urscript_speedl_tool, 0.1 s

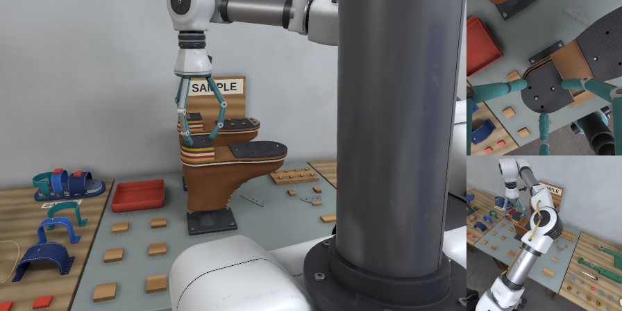R -90 232 689, 0 100 0, 67 0 -74, 59, tips 0 -36 199, 31 18 199, -31 18 199. Base. Camera 485, 0 38 93, 100 0 0

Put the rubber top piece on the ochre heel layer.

speedl(in_tool([0.000, 0.000, 0.000, 0.00, 0.00, 0.00]), a=5)
rq_move(157)
set_thumb([0.000, 0.000, 0.000])
set_index([0.000, 0.000, 0.000])
set_middle([0.010, -0.003, 0.000])
set_base([0.000, 0.000, 0.00])
